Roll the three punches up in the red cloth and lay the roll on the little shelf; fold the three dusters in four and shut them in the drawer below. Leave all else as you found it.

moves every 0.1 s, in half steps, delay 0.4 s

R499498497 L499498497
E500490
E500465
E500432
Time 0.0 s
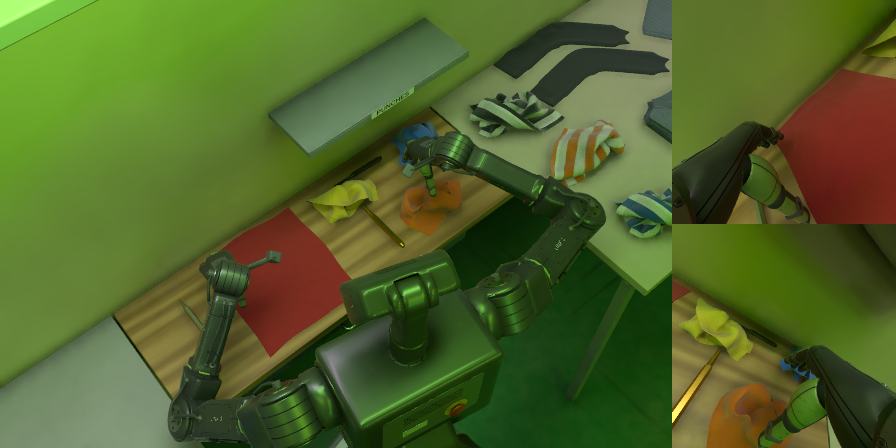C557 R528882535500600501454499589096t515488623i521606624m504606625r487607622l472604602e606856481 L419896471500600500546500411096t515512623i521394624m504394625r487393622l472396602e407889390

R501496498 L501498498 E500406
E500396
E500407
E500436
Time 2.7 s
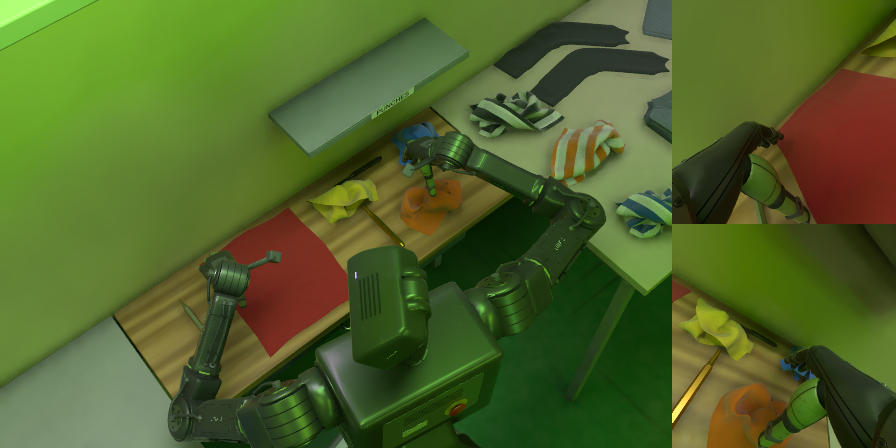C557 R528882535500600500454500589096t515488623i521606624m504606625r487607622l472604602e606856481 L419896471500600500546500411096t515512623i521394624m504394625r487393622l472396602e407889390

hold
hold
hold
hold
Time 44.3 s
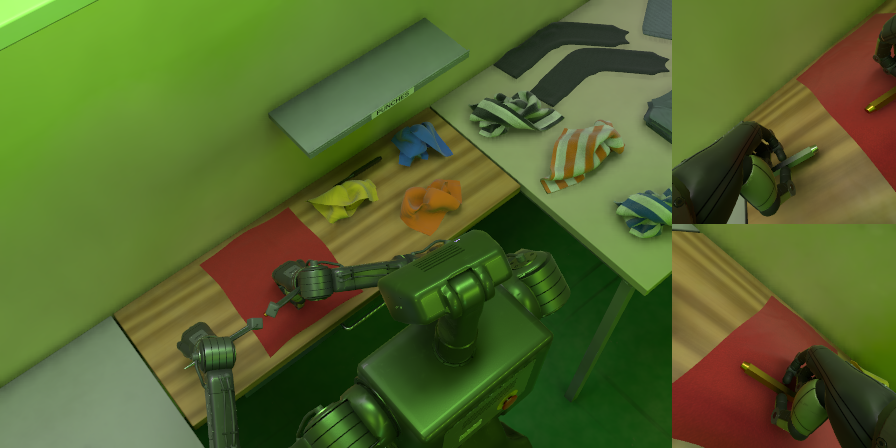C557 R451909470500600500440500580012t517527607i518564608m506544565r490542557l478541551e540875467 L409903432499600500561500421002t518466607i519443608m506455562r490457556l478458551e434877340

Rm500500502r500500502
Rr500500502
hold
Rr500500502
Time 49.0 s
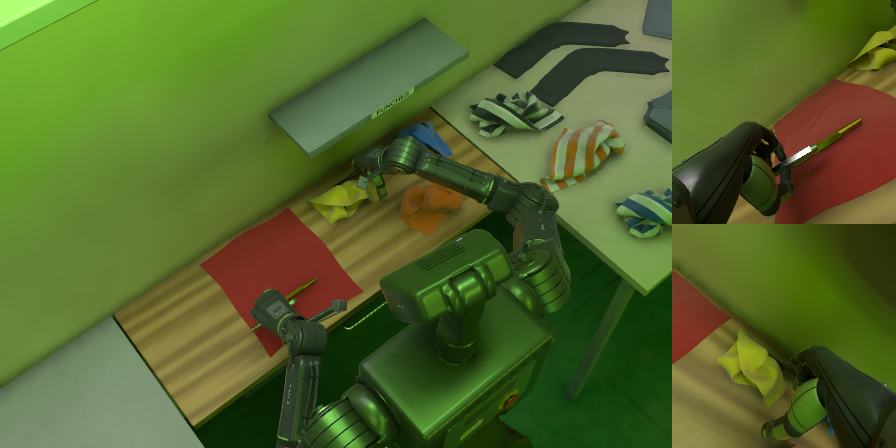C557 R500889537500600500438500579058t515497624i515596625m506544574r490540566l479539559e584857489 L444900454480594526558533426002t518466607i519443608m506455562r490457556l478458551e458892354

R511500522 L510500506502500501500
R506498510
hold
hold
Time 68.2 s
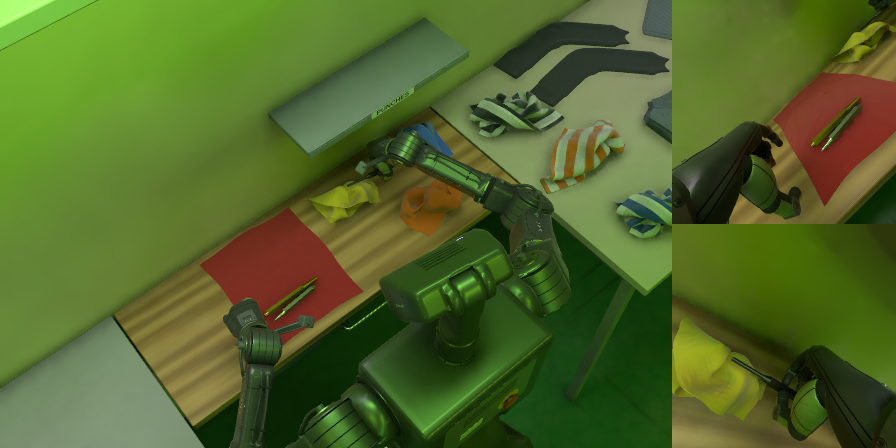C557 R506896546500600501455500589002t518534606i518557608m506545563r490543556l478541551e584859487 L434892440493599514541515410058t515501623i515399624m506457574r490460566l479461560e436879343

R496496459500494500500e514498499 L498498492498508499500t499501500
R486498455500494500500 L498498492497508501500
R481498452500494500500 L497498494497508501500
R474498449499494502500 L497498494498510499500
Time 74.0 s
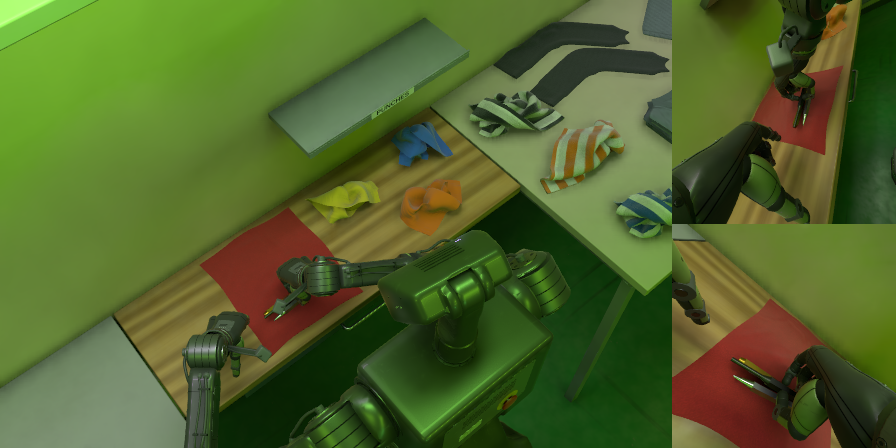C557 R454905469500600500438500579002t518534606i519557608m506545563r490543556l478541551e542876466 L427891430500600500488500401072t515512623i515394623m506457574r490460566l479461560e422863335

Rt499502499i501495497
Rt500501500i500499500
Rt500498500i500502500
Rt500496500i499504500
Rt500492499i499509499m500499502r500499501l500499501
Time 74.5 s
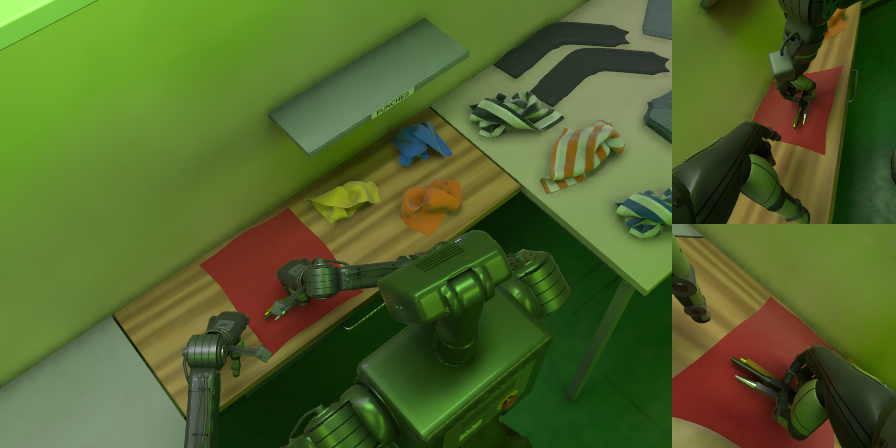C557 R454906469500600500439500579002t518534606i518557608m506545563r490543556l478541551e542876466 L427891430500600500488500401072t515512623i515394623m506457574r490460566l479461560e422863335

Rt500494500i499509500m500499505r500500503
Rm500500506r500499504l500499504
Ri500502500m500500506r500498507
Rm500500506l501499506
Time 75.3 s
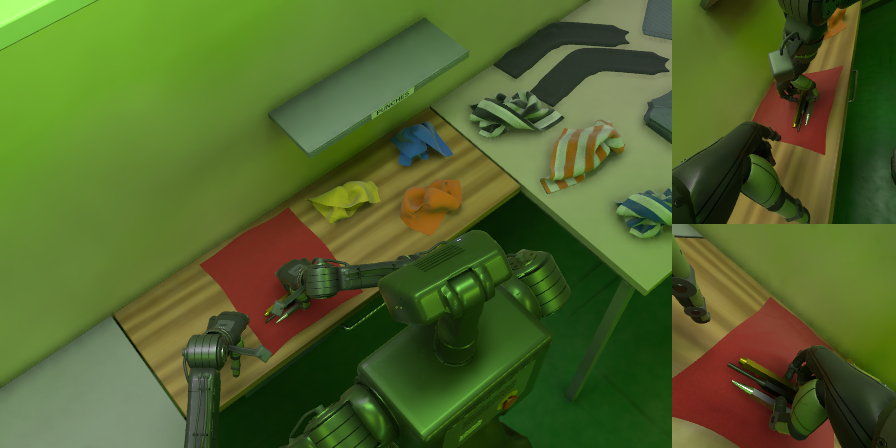C557 R454905469500600500439500579015t518526606i517568608m506544571r490540563l478540556e542876466 L427891430500600500488500401072t515512623i515394623m506457574r490460566l479461560e422863335

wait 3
R506476501
R510454503500498500500
R516450504500492500500
R520460505500484500500
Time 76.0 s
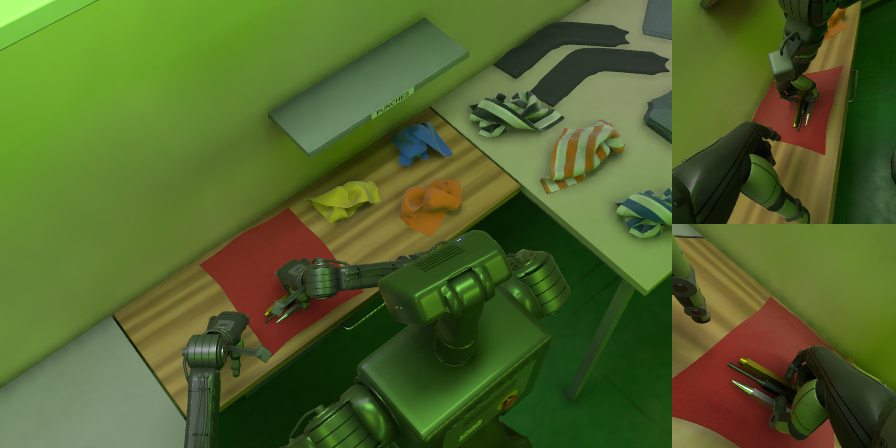C557 R454905469500600500439500579014t518526606i517568608m506543574r490540566l478539559e542876466 L427891430500600500488500401072t515512623i515394623m506457574r490460566l479461560e422863335

R528470507500476500500
R535478511500470500500
R544482516500468500500e555486538
R551486515500468500500
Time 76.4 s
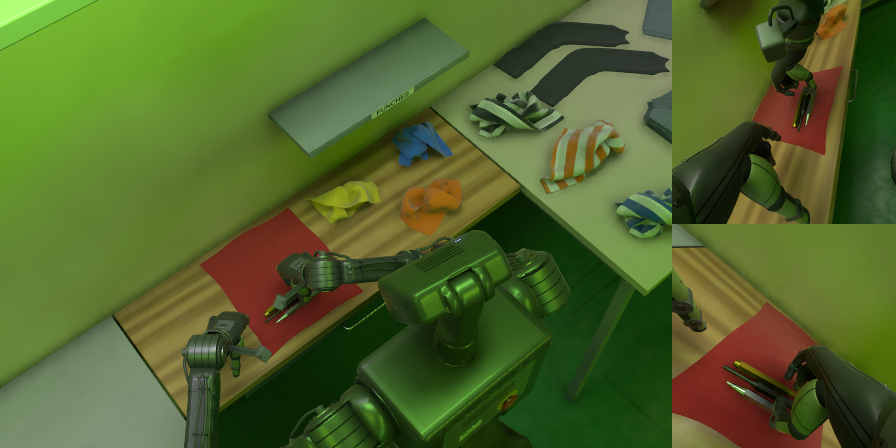C557 R456898469500600500436500577014t518526606i517568608m506543574r490540566l478539559e543874469 L427891430500600500488500401072t515512623i515394623m506457574r490460566l479461560e422863335

R557486516500468500500
R564488517498468499500
R571490521497468501500
R577494523499468502500
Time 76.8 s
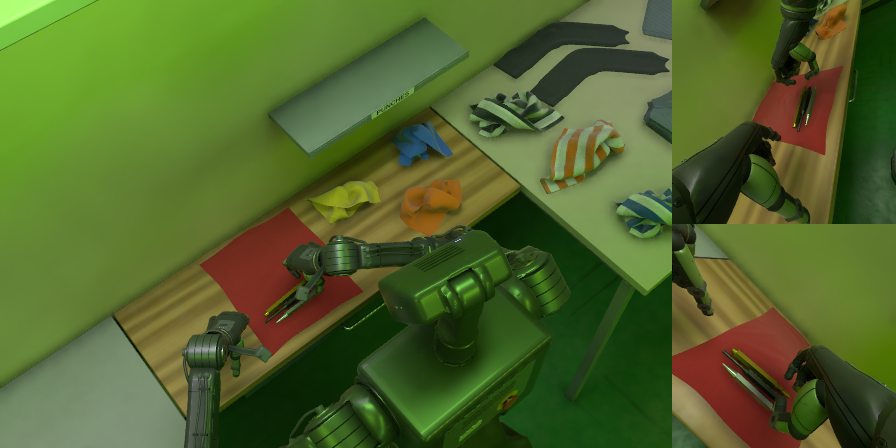C557 R464893472500600501421500561014t518526606i517568608m506543574r490540566l478539559e554872477 L427891430500600500487500401072t515512623i515394623m506457574r490460566l479461560e422863335

R574496523500470500500
R569496520498474499500
R556496518498480499500 L503498499
R543498513500486500500
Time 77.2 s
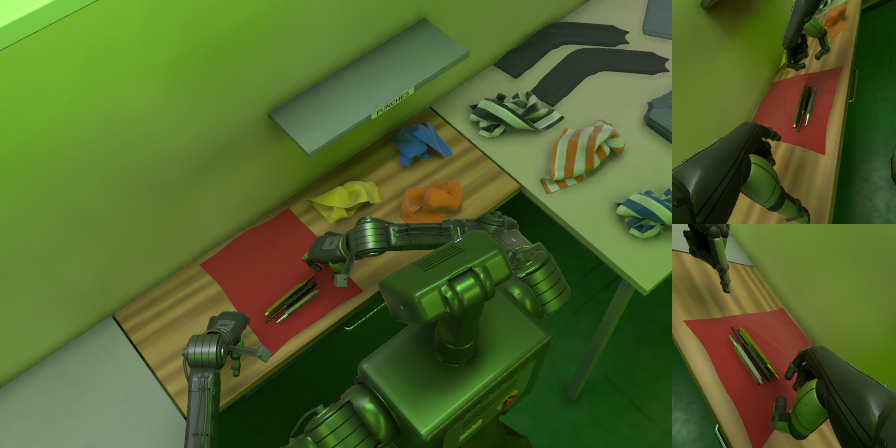C557 R477891476500600500408500540014t518526606i517568608m506543574r490540566l478539559e573868482 L427891430500600500488500401072t515512623i515394623m506457574r490460566l479461560e422863334

R524498507500492500500
hold
hold
hold
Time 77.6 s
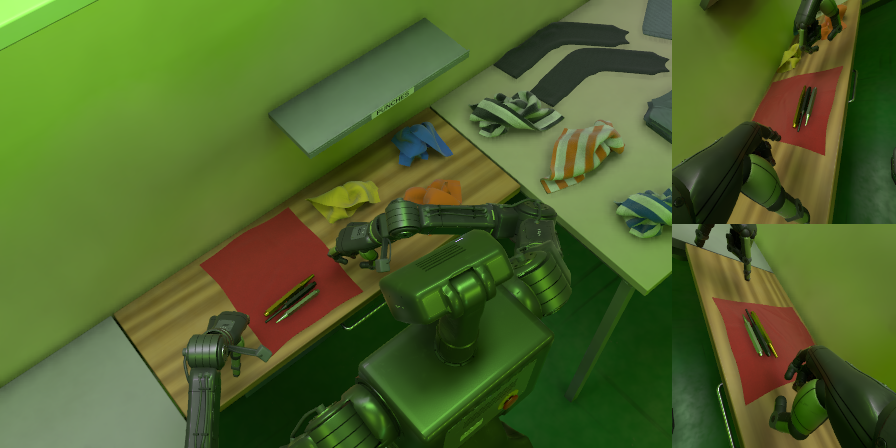C557 R491891480500600500403500523014t518526606i517568608m506543574r490540566l478539559e588863484 L428891430500600500488500401072t515512623i515394623m506457574r490460566l479461560e422863335

hold
R503498499
hold
hold
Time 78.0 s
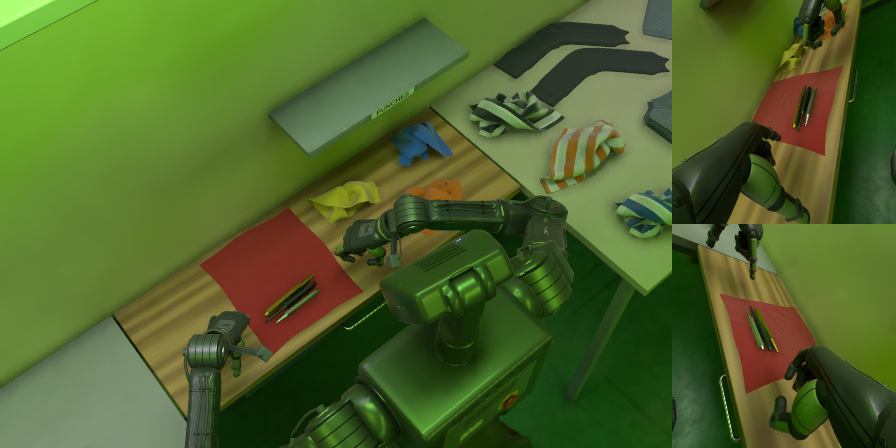C557 R492891481500600500402500521014t518526606i517568608m506543574r490540566l478539559e589862484 L427891430500600500488500401072t515512623i515394623m506457574r490460566l479461560e422863335

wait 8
Rt500499502i500502503
Rt500493510i498510512
Rt502481517i497524517
Rt498468514i498531511
Rt498471506i500524503
Ri501512499
Rt499493499i501504499
Rt499497499
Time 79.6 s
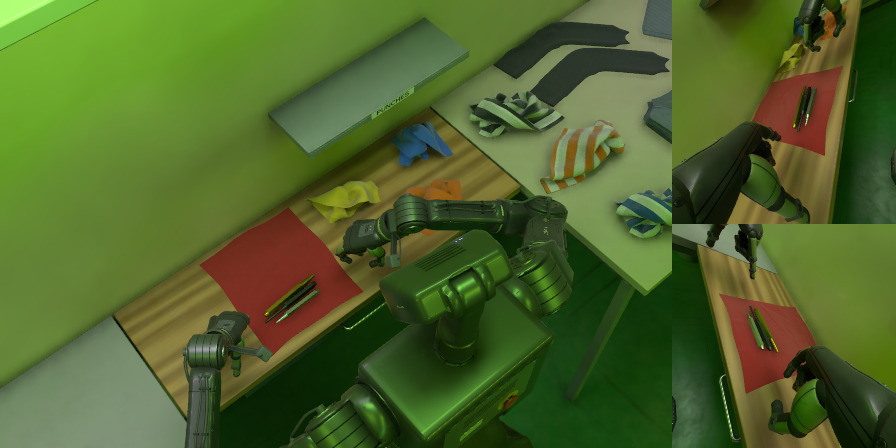C557 R492891481500600500402500521037t519513621i514587624m506543574r490540566l478539559e589862484 L427891430500600500488500401072t515512623i515394623m506457574r490460566l479461560e422863335

hold
R501500498500498500500t499513501i499492501 L503498499500502500500t500485502i500516502
R500502496500494500500t500517501i500488500 L506500501500506500500t500483502i500518502
R498502495500488500500t500515501i500490500 L510502503500510500500t500486501i500515501
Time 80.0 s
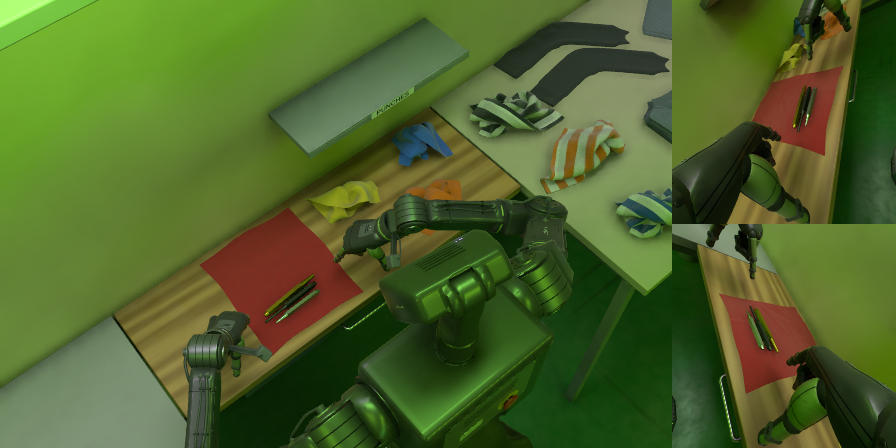C557 R492891481500600500402500521070t516489623i515604624m506543574r490540566l478539559e589862484 L427891430500600500488500401072t515512623i515394623m506457574r490460566l479461560e422863335

R497504494500484500500t500512500i500495499 L511504504500514500500t500491500i500511500
R496504491500482500500t500514500i500491499 L513504505502516501500t500490500i500512500
R497504489499480502500t500513500i500489500 L515504506502518501500t500489500i500511500
R496504491499480502500t500511500i500489500 L515506506500518500500t500490500i500512500
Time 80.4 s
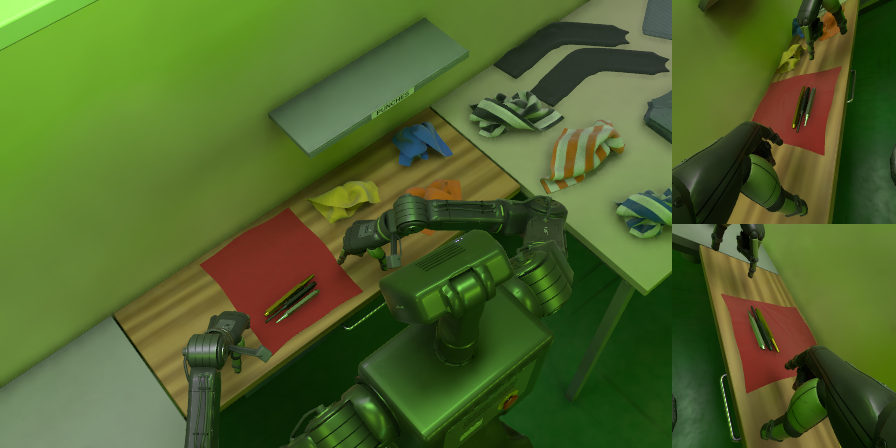C557 R492891480500600500402500518050t515502624i515592627m506543574r490540566l478539559e589862484 L428891430500600500485500401050t515498625i515410625m506457574r490460566l479461560e422863335

R496506491500480500500t500508500i500488500 L515506506500518500500t500491500i500505500
R494506490500480500500t500499500i500497500 L515506506500518500500t500491500i500505500
R496506491500480500500t501510498i501488498m500500499r500500498l501500499 L515506506500518500500t501496499i501508499r500500499l500500499
R496504491500480500500t500501500i500497500m500500501r500500499l501500500 L515506506500518500500t500498500i500503500r500500499l501500500
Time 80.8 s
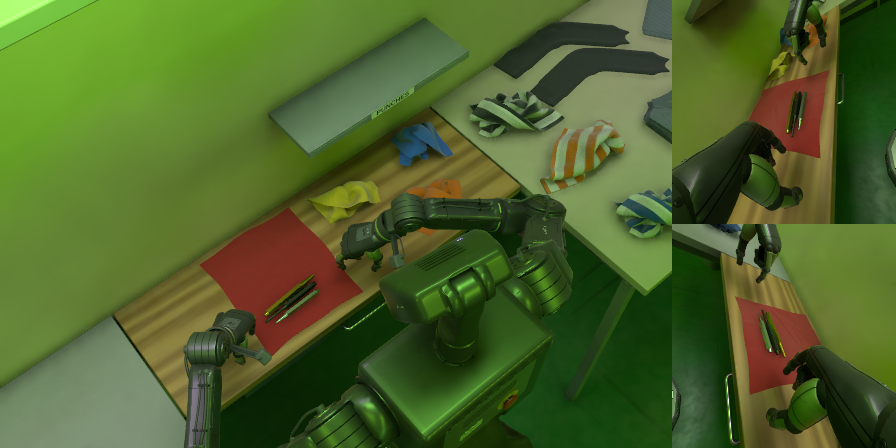C557 R491892479500600500400500504029t515518625i515581626m506543574r490540566l478539559e589861485 L431893432500600500472500404031t515486625i515424626m506457574r490460566l479461560e422864338

R496504491500480500500t500512497i501486497m500500499r500500498l500500499 L513504505500518500500t500493499i500506499
R496506491500480500500t499500500i500499500m500500501r500500501l500500501 L513504505500518500500t499498500i499498500r500500501
R497506489499480502500t499497501i499502501 L513506505500518500500
R497504489499482502500 L515506506500518500500t500502500
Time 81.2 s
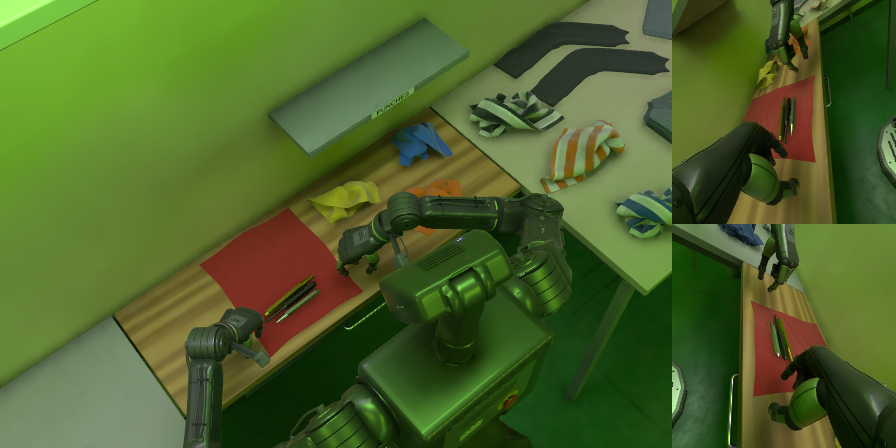C557 R490894477500600500401500489016t516525624i516569625m506543573r490540565l479539559e587861486 L434894433500600500460500408018t515477624i516433625m506457574r490460566l478461559e422865341

R496504491500482500500t500497501 L515506506500518500500
R496504491500480500500i500501500 L515504506500518500500i500499500
R496504491500480500500 L515504506502518501500
R496504491500480500500 L515506506502516501500
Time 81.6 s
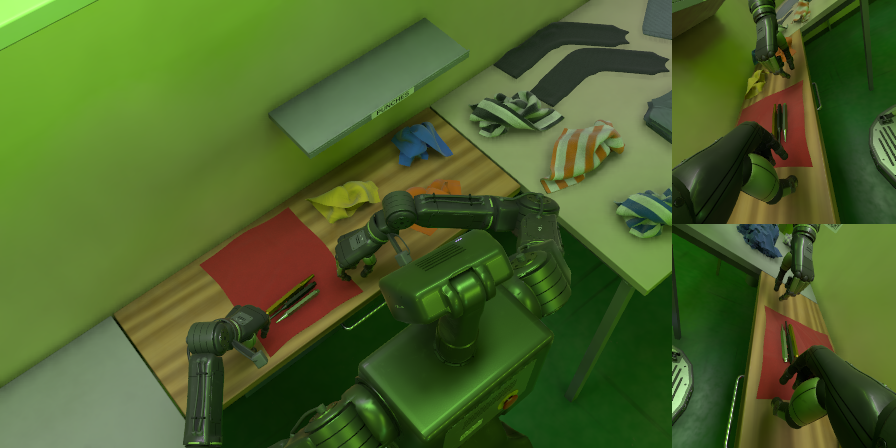C557 R489896475500600500403500474015t515526624i515568625m507543574r490540566l479539560e585861486 L436896435500600500448500415015t515475624i515432625m506457574r490460566l479461560e422866344

R496506491500480500500 L513506505500516500500
R497506489500480500500 L513506505500518500500
R496506491500480500500 L515506506500518500500
R496504491499482502500 L515504506500518500500
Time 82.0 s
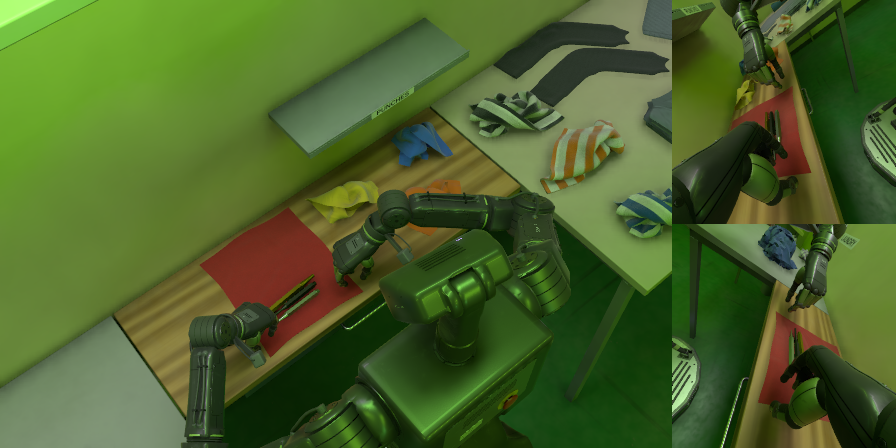C557 R488897473500600500408500461017t515524625i515569626m507543574r490540566l479539560e582861487 L439898436500600500437500422017t515475624i515431625m506457574r490460566l479461560e422867348

R498504492499484502500 L511504504500516500500
R498502492502486501500 L510504503500512500500
R498502495500488500500 L508502502500510500500
R500500496500492500500 L506500501
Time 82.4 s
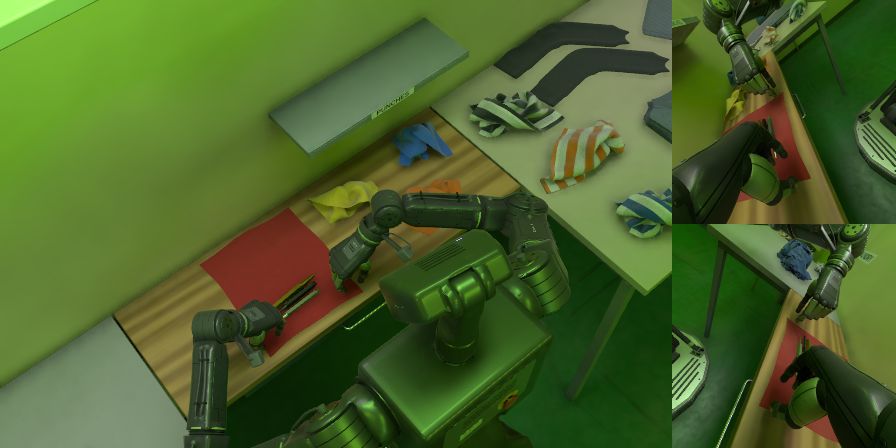C557 R486899472500600500415500447017t515524625i515569626m507543574r490540566l479539560e579862487 L442899438500600500427500431017t515475624i515431625m506457574r490460566l479461560e422867352

L504500500500504500500
R501498498
hold
hold
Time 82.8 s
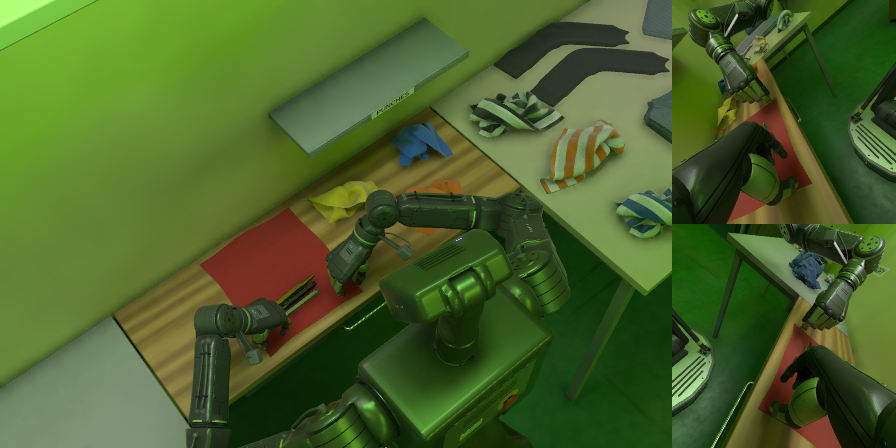C557 R486900470500600500421500439017t515524625i515569626m507543574r490540566l479539560e577862487 L443900439500600500422500438017t515475624i515431625m506457574r490460566l479461560e423868354

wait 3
L501498498
hold
hold
R500506500 L501506498
R499514502 L501514498
R499516502 L503518499
R499516502 L502516501
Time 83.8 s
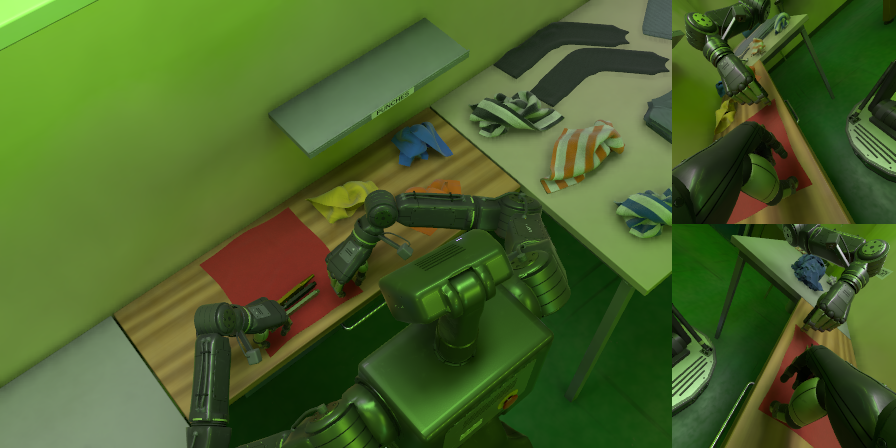C557 R486900470500600500421500439017t515524625i515569626m507543574r490540566l479539560e577862487 L444901439500600500421500439017t515475624i515431625m506457574r490460566l479461560e423868354

R499516502 L500516500
R499516502 L501516498
R500510500
L501502498
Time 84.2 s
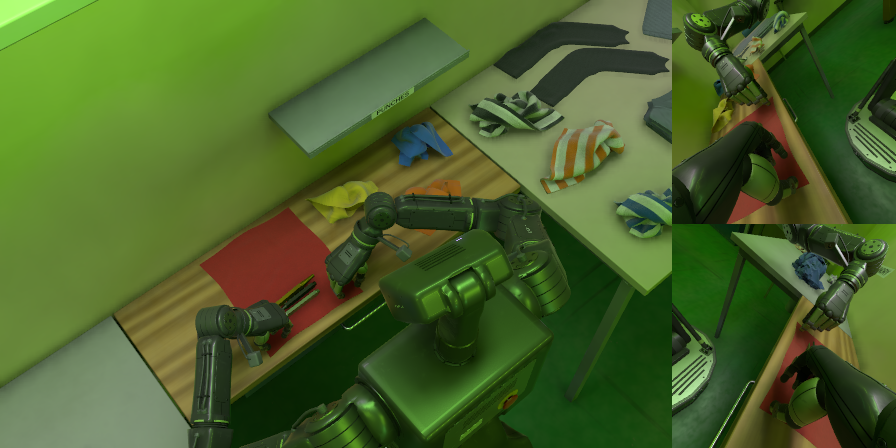C557 R485903471500600500421500439017t515524625i515569626m507543574r490540566l479539560e576863486 L444904439500600500421500439017t515475624i515431625m506457574r490460566l479461560e424869354

hold
hold
L501500498
R503502499
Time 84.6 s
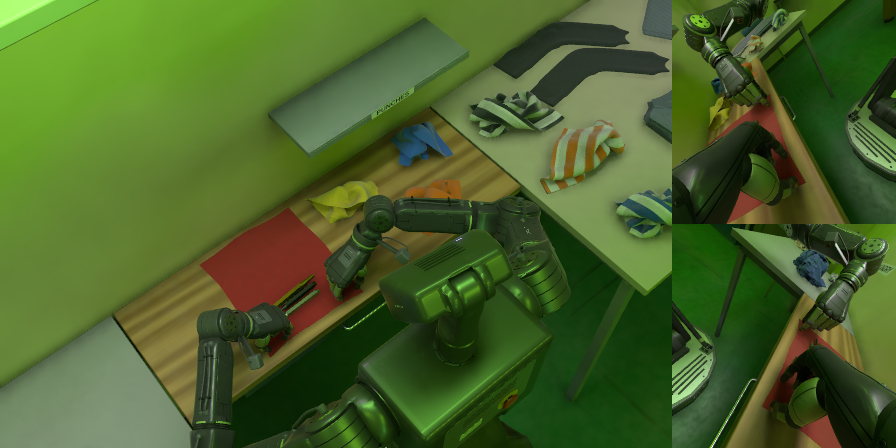C557 R485906471500600500421500439017t515524625i515569626m507543574r490540566l479539560e576864485 L444907439500600500421500439017t515475624i515431625m506457574r490460566l479461560e424870354

L503500499
hold
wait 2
R499500497t501506500i500495500 L502500501t500495500i500504500
L503500502
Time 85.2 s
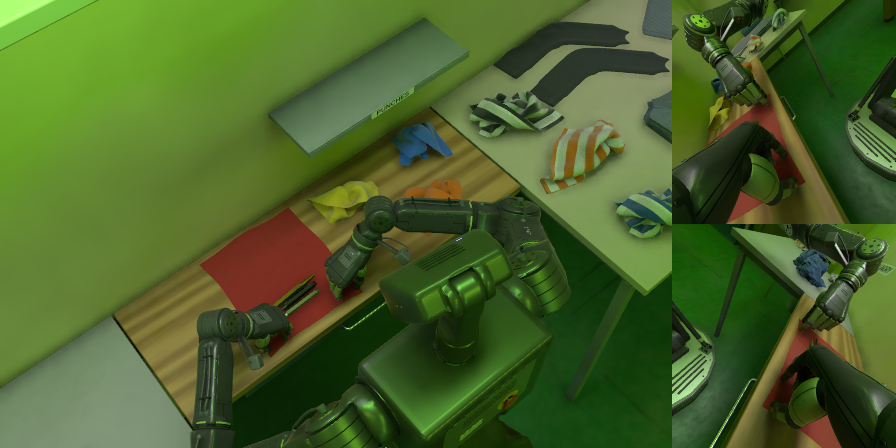C557 R485906471500600500421500439017t515524625i515569626m507543574r490540566l479539560e576864485 L444907439500600500421500439017t515476624i515431625m506457574r490460566l479461560e424870354

R497500496t500506500i500494500 Li500504500
Rt500505500i501493500 L504500500t500496500i500505500
R497500496t500505500i501493500 L506500501t500496500
Rt500505500i501492500 Lt500496500i500505500
R499502497t500505500i501492499 L503500502t500496500i501506500
R499502497t500505500i501491499 L505500503t500496500i501506500
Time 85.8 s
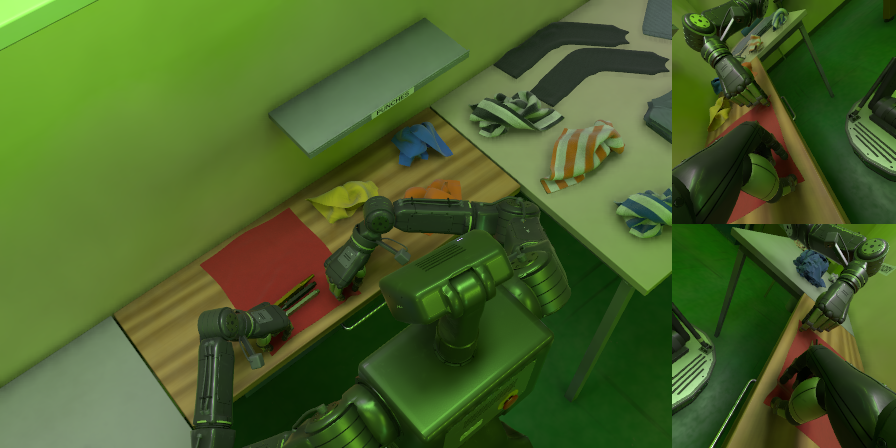C557 R484906471500600500421500439009t515530625i515565626m507543574r490540566l479539560e576864485 L444907439500600500421500439011t515471624i515434625m506457574r490460566l479461560e424870354

R499502497t500505500i501491499 Lt500496500i501507500
R499502497t500506500i501492499 L504502500t500496500i501507499
Rt500508500i500497499 Lt500496500i501508499
R501502498t501511496i502487496l500500499 Lt500496500i501508499
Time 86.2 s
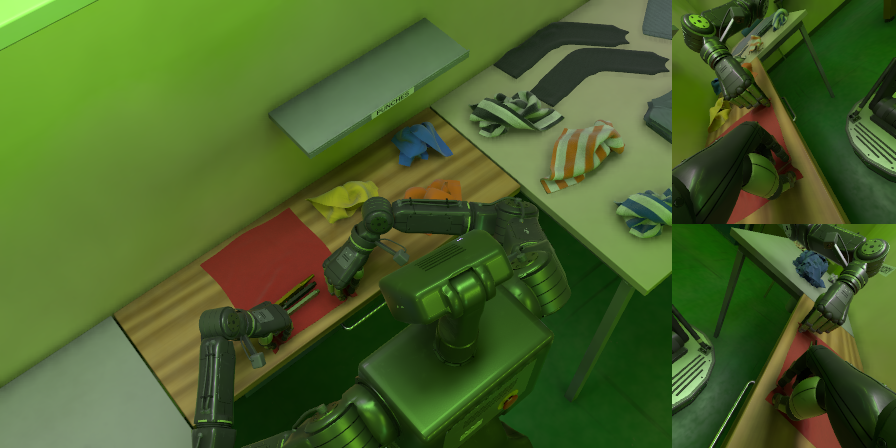C557 R483906470499600500421499439000t515536625i516559626m506543574r490540566l479539560e575864485 L445907440500600500421500439004t515467624i515439626m506457574r490460566l479461560e425870355

Rt502524490i504475490m500500497r500500497l500500498 Lt500496500
Rt504533483i507467483l500500497 Lt500495500i501507498
Rt504537482i507466481m500500497r500500497l501500497 Lt500494500i501504499
Rm500500497r500500497
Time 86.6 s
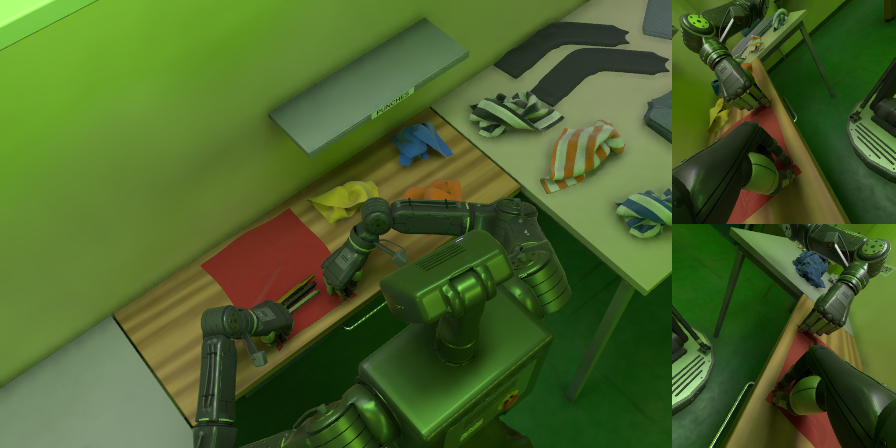C557 R483905470500600500421500439000t515538626i516555627m506543574r490540566l479539560e574864485 L446907441500600500421500439000t515462624i516444626m506457574r490460566l479461560e425870355

Rm500500497r500500497l501501498 Lt501487495i502516495m500500499r500500498l500500499
Rm500500497r500500497l500500498 Lt503475488i505529487m500500497r500500497l500500497
Rm500500497r500500497l500500498 Lt505466482i508537480r500500497
Rm500500497l500500498 Lt504466482m500500497r500500497l501500497
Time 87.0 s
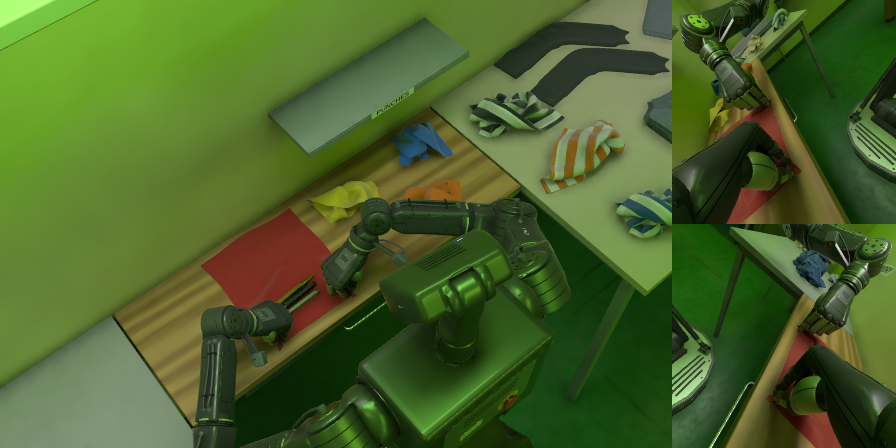C557 R483906470500600500421500439000t515539625i517551626m506543571r490540563l479539557e574864485 L446907440500600500421500439000t515459625i516445627m506457574r490460566l479461560e425870355

R503498499m500500497r500501497l500501498 L501498498m500500497r500500497
R503492499m500500497l500501498 L501494498m500500497r500500497l501500498
R502486501m500501498 L500486500m500500497r500500497l500500498
R501480503m500501498r499501499l500501499 L497480501m500500497l500500498
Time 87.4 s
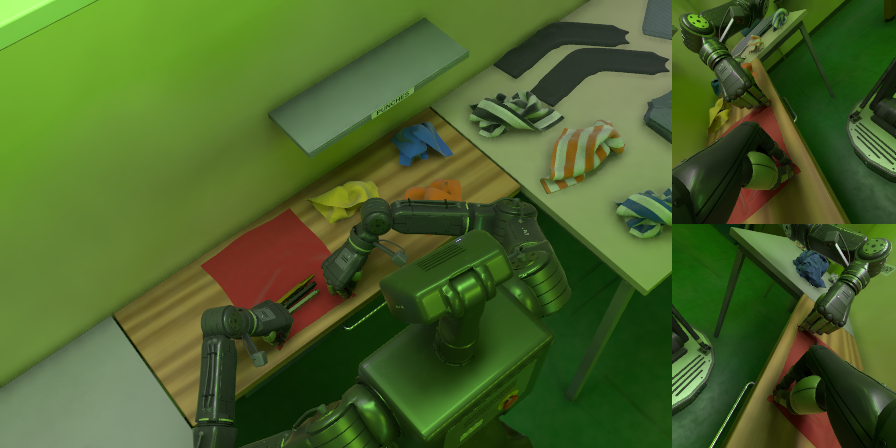C557 R483906470500600500421500439000t515539625i517551626m507544567r491540559l479540554e574864485 L446907440500600500421500439000t515460625i516446626m506457571r490460563l479461557e425870355

R498478503m500501499 L496476503m500500497r500499497l500500498
R498478503r499501499 L496476503m500500497l500499498
R497480505r500502499 L495480504m500499498
R498482508 L495482504m500499498r499499499l500499499
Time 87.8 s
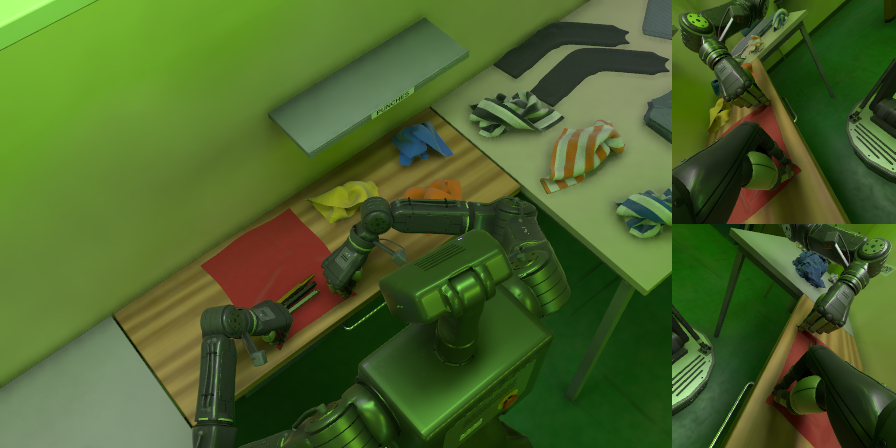C557 R483904470500600500421500439000t515539625i517551626m507544564r491541557l479541552e574864486 L445905441500600500421500439000t515460625i516446626m506457567r490460560l479461554e424869356

R498486508 L495486504m500499499r499499499l500499499
R500488504 L497488505m500499499
R499492502 Lr500499499l500499499
L500496500
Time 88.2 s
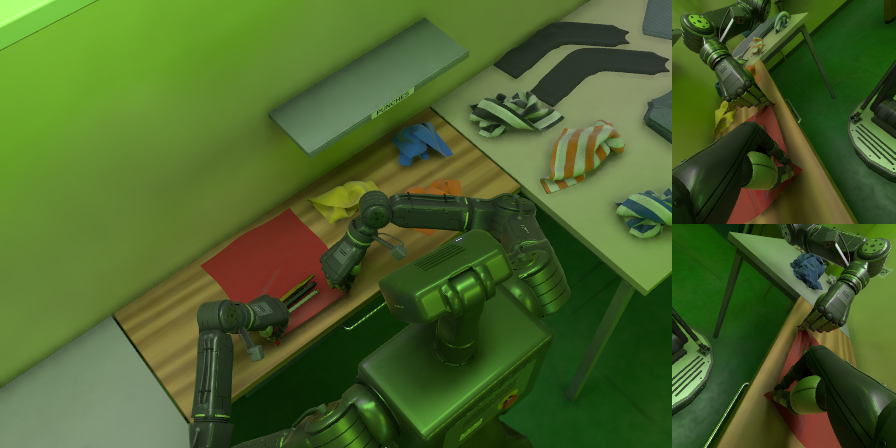C557 R482900471500600500421500439000t515539625i517551626m507545563r490543556l478542551e573862487 L444901442500600500421500439000t515460625i516446626m506456564r490459558l479460552e423868357

Lr500498499
hold
hold
R500494504 L497494501
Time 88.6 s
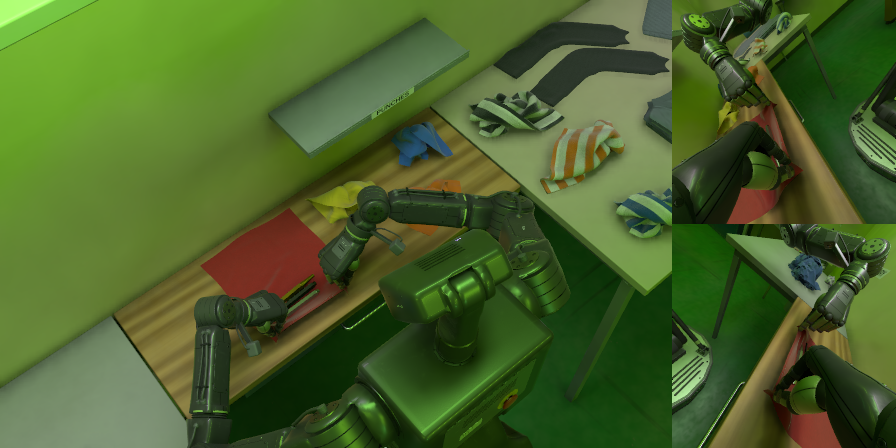C557 R481898472500600500421500439000t515539625i517551626m507545563r490543556l478542551e572862487 L444899443500600500421500439000t515460625i516446626m506455563r490458556l478458551e423868358

R496490507498500499500 L495490504498500499500
R494486510497500496500 L492486509497500498500
R491486511497500496500 L491486511497500498500
R490486513497500498500 L490486513497500498500
R490486513497500498500 L490486513497500498500
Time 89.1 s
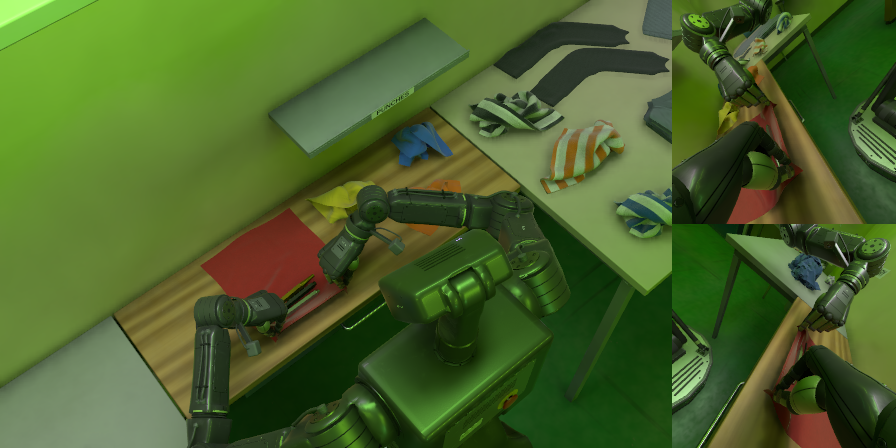C557 R481898473500600500421500439000t515539625i517551626m507545563r490543556l478542551e572861488 L443899443500600500421500439000t515460625i516446626m506455563r490457556l478458551e422867359

R491488516497500496500 L490486513497500498500
R489488515496498495500 L490488513495500497500
R489490515495500497500 L488490514495500497500
R489492515495500497500 L487490515496500495500
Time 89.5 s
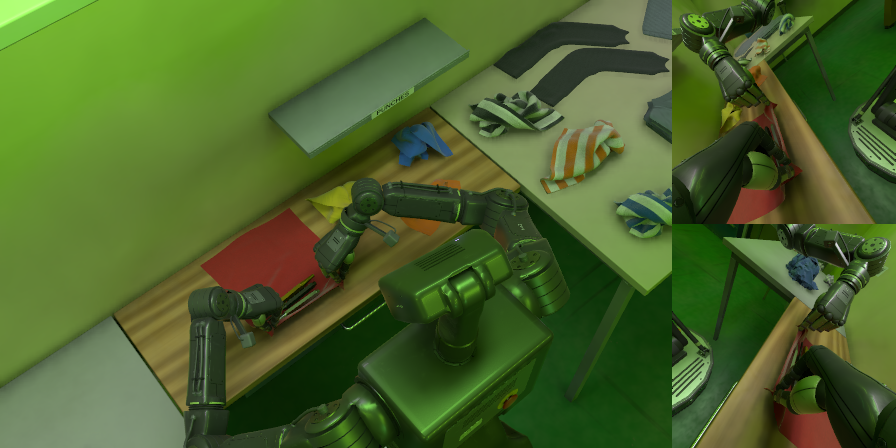C557 R479895476502600497421500439000t515539625i517551626m507545563r490543556l478542551e568860489 L441896446502600497421500439000t515460625i516446626m506455563r490457556l478458551e422866364

R488492516496500495500 L489492515496500495500
R488492516496500495500 L489492515497500498500
R490494513 L488494514497500498500
R491494511497500498500 L489494512497500498500
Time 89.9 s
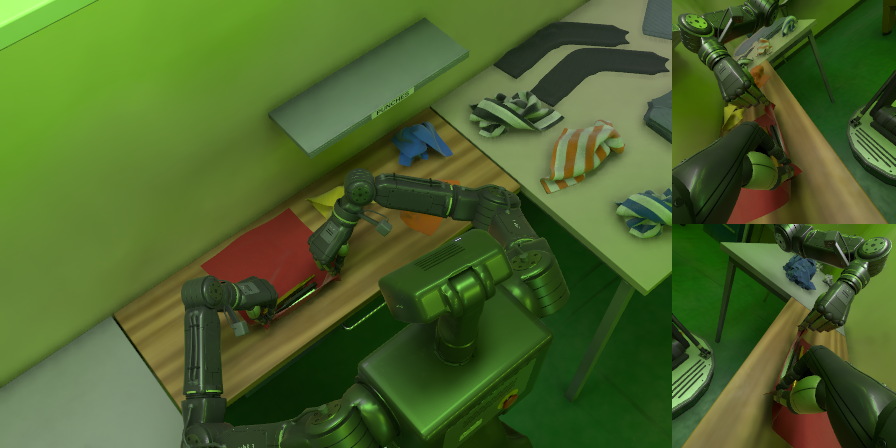C557 R477893479505600493421500439000t515539625i517551626m507545563r490543556l478542551e564858489 L438894449505600494421500439000t515459625i516446626m506455563r490457556l478458551e421864369

R494496510 L493496508497500498500
R498496508499500497500 L496496507
R498498503
R500498500500500500500
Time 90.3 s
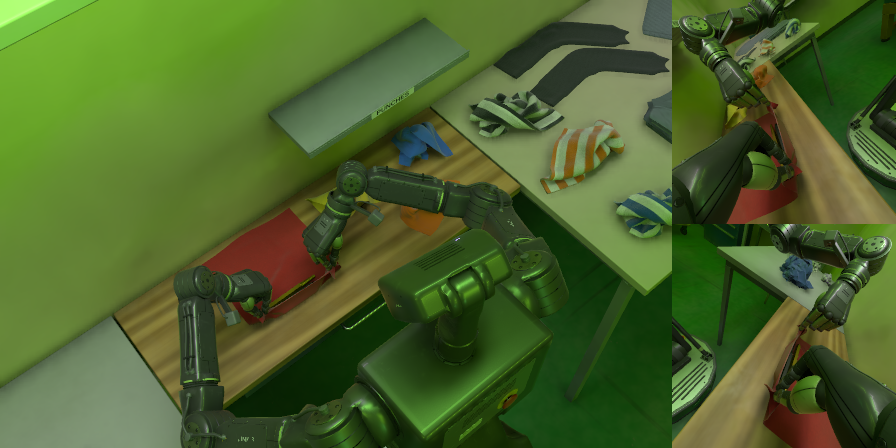C557 R474892482507599490421500439000t514540625i517551626m507545563r490543556l478542551e559857490 L436893452508599491421501439000t515459625i516446626m506455563r490457556l478458551e421862374

hold
Rt506535482
hold
hold
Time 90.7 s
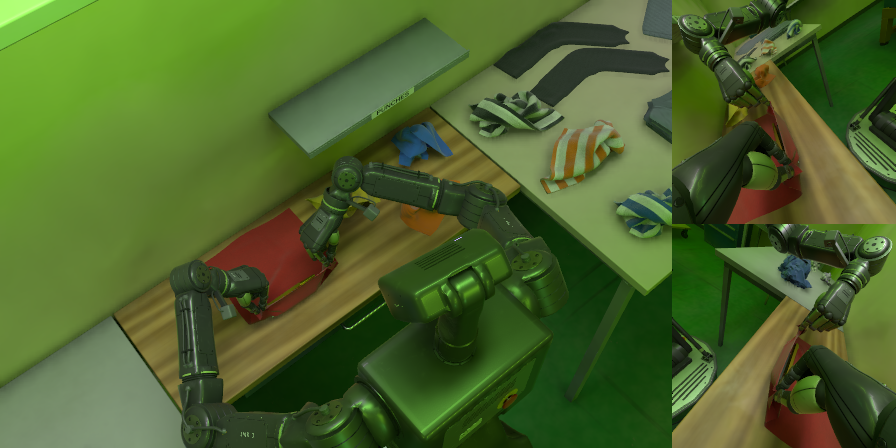C557 R473892484509599489421500439000t514540625i517551625m507545563r490543556l478542551e557856490 L435893454509599490421500439000t515459625i516446626m506455563r490457556l478458551e421862375

hold
hold
Rt511530485
Rt509521490i504482488
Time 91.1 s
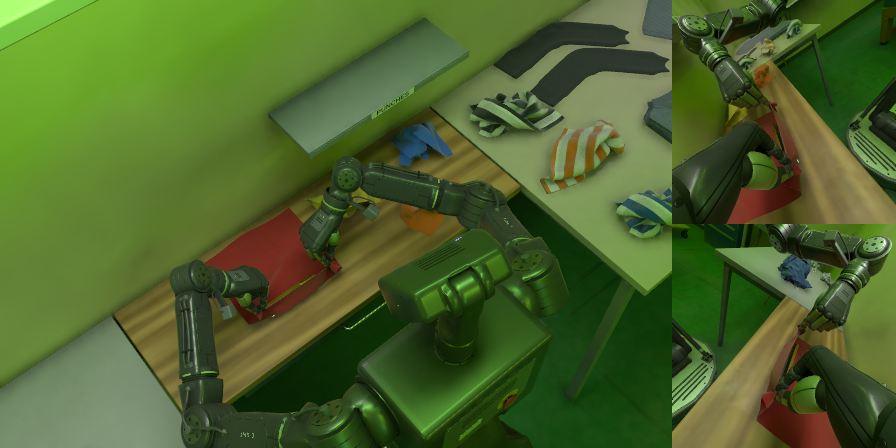C557 R473892484508599489421500439000t511542624i517550625m507545563r490543556l478542551e558856490 L435893454509599490421500439000t515459625i516446626m506455563r490457556l478458551e421862375

hold
hold
Rt507490505i498514506m500499502r500499502l500500501
Rm500498506r500498505l501499504
